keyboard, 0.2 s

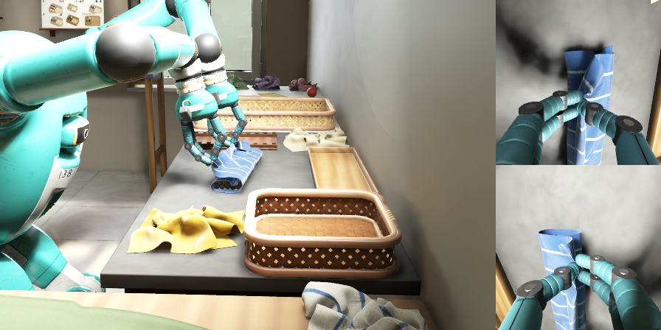R -82 323 1196, 25 97 -2, -95 25 17, 0, tips 0 -6 145, 12 5 147, -12 5 148. L -40 329 1373, 25 97 -1, 95 -25 -17, 0, tips 0 4 142, 12 -2 144, -12 -7 145. Base. Camera 391, 0 27 96, 100 0 0

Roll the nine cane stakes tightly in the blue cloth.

R> a3 f9 w1 k1 l2 L> a3 f6 k1 l2
